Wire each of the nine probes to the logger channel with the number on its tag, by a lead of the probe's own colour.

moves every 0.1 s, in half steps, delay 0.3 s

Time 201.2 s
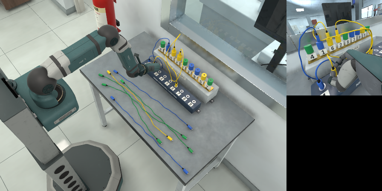C556 R517815523509561579599501487003t517533607i518558608m506545564e461702464

R500508500
R500508500
R500508500
R499508498
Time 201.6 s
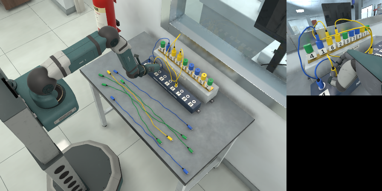C556 R517816523510560579599501487003t517533607i518558608m506545564e461704464

Rt500504498i501495497m500500499
R500506500t500505498i501494497
Rt500507497i501493496
Rt500508497i502491496
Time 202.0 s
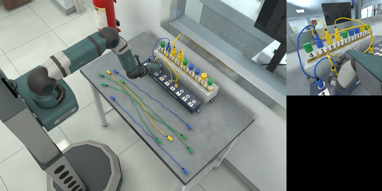C556 R517817523510560579599501487003t518533606i518558607m506545564e461705464

R499504498502500499500t500511495i502488494
R499506498509504500500t502519490i504482489m500500501
R498510501517506498500t502523486i505479485
R498512501522506496500m500501500
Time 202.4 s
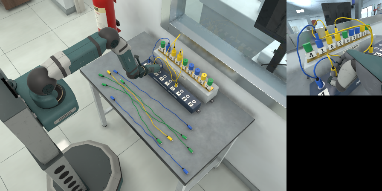C556 R518818523510560580599501487003t518533606i519558607m506545563e461705464

R498514501522506496500i505478484m500500499
R496516502515504499500t502523486
R496522502
R496522502
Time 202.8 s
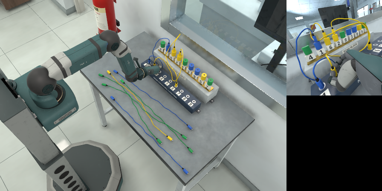C556 R518818523514551585599500483003t518534606i518558608m506545564e461710465

R495520498
R495524498
R493526499t502522485i504478485
hold
